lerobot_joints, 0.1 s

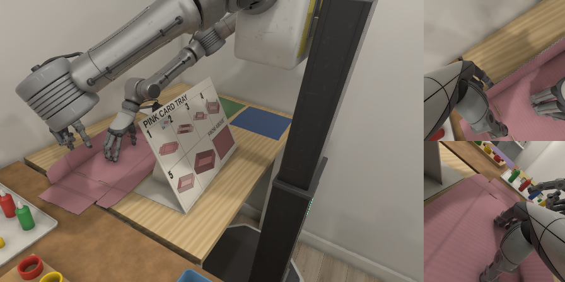R joints 52 6 -89 72 67 -32 -21, 481 191 17, 0 3 -100, -8 100 3, 104, tips 9 -8 133, 25 112 135, 7 113 135, -11 113 131. L joints 30 53 -56 99 50 -71 57, 534 327 85, -50 -7 -87, -86 -11 50, 57, tips 11 -1 134, 17 -101 136, 7 -47 80, -11 -44 71. Torso joints 941. Base. Camera -196 785 630, 40 -74 -54, -86 -51 7
{"right_j1.pos": 52.0, "right_j2.pos": 6.4, "right_j3.pos": -89.1, "right_j4.pos": 71.7, "right_j5.pos": 67.3, "right_j6.pos": -31.7, "right_j7.pos": -20.7, "right_grip.pos": 100, "right_thumb_x.pos": 9.1, "right_thumb_y.pos": -7.9, "right_thumb_z.pos": 133.1, "right_index_x.pos": 24.9, "right_index_y.pos": 112.3, "right_index_z.pos": 134.9, "right_middle_x.pos": 6.7, "right_middle_y.pos": 112.8, "right_middle_z.pos": 135.3, "right_ring_x.pos": -11.4, "right_ring_y.pos": 113.2, "right_ring_z.pos": 131.3, "left_j1.pos": 29.5, "left_j2.pos": 53.3, "left_j3.pos": -55.7, "left_j4.pos": 99.5, "left_j5.pos": 49.6, "left_j6.pos": -71.4, "left_j7.pos": 56.8, "left_grip.pos": 55, "left_thumb_x.pos": 10.5, "left_thumb_y.pos": -1.0, "left_thumb_z.pos": 133.6, "left_index_x.pos": 16.6, "left_index_y.pos": -100.8, "left_index_z.pos": 135.6, "left_middle_x.pos": 6.7, "left_middle_y.pos": -47.2, "left_middle_z.pos": 80.0, "left_ring_x.pos": -11.1, "left_ring_y.pos": -43.6, "left_ring_z.pos": 71.3, "t1.pos": 941.2, "forward.pos": 0.0, "left.pos": 0.0, "turn_left.pos": 0.0}

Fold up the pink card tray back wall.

{"right_j1.pos": 52.1, "right_j2.pos": 5.9, "right_j3.pos": -89.4, "right_j4.pos": 70.6, "right_j5.pos": 67.3, "right_j6.pos": -32.6, "right_j7.pos": -20.1, "right_grip.pos": 86, "right_thumb_x.pos": 9.8, "right_thumb_y.pos": -6.5, "right_thumb_z.pos": 133.3, "right_index_x.pos": 24.9, "right_index_y.pos": 112.2, "right_index_z.pos": 134.9, "right_middle_x.pos": 4.5, "right_middle_y.pos": 102.7, "right_middle_z.pos": 136.8, "right_ring_x.pos": -11.4, "right_ring_y.pos": 113.0, "right_ring_z.pos": 131.4, "left_j1.pos": 30.7, "left_j2.pos": 53.0, "left_j3.pos": -56.6, "left_j4.pos": 97.9, "left_j5.pos": 50.4, "left_j6.pos": -70.7, "left_j7.pos": 56.4, "left_grip.pos": 54, "left_thumb_x.pos": 10.6, "left_thumb_y.pos": -0.9, "left_thumb_z.pos": 133.6, "left_index_x.pos": 17.0, "left_index_y.pos": -99.8, "left_index_z.pos": 135.8, "left_middle_x.pos": 6.7, "left_middle_y.pos": -47.2, "left_middle_z.pos": 80.1, "left_ring_x.pos": -11.1, "left_ring_y.pos": -43.6, "left_ring_z.pos": 70.7, "t1.pos": 939.2, "forward.pos": 0.1, "left.pos": 0.1, "turn_left.pos": 0.0}
